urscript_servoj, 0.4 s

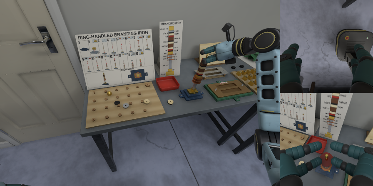R joints 31 44 13 100 62 -85 73, 583 -401 1021, 77 28 -57, 35 -94 2, 13, tips 19 -15 109, 19 14 109, -19 17 110, -19 -17 110. L joints 85 114 -105 143 -105 76 -59, 251 369 789, 0 0 -100, 0 -100 0, 112, tips 19 66 131, 19 -66 131, -19 -66 131, -19 66 131. Torso joints 599. Base. Head -12 45. Camera 131 -17 1302, 69 -15 -71, -21 -98 0
servoj([0.5453, 0.7617, 0.2344, 1.7513, 1.0767, -1.4920, 1.2804]) # right
rq_move(225) # right
set_thumb([0.019, -0.015, 0.109]) # right
set_index([0.019, 0.014, 0.109]) # right
set_middle([-0.019, 0.017, 0.110]) # right
set_ring([-0.019, -0.017, 0.110]) # right
servoj([1.4781, 1.9878, -1.8358, 2.5044, -1.8329, 1.3343, -1.0281]) # left
rq_move(0) # left
set_thumb([0.019, 0.066, 0.131]) # left
set_index([0.019, -0.066, 0.131]) # left
set_middle([-0.019, -0.066, 0.131]) # left
set_ring([-0.019, 0.066, 0.131]) # left
set_torso([0.599])
set_base([0.000, 0.000, 0.0000])
set_head([-0.2079, 0.7844])

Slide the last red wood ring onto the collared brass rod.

servoj([0.5464, 0.7616, 0.2330, 1.7492, 1.0763, -1.4919, 1.2801]) # right
rq_move(218) # right
set_thumb([0.019, -0.017, 0.113]) # right
set_index([0.019, 0.018, 0.113]) # right
set_middle([-0.019, 0.018, 0.113]) # right
set_ring([-0.019, -0.018, 0.113]) # right
servoj([1.4780, 1.9868, -1.8359, 2.5040, -1.8328, 1.3346, -1.0274]) # left
set_base([0.000, 0.000, 0.0004])
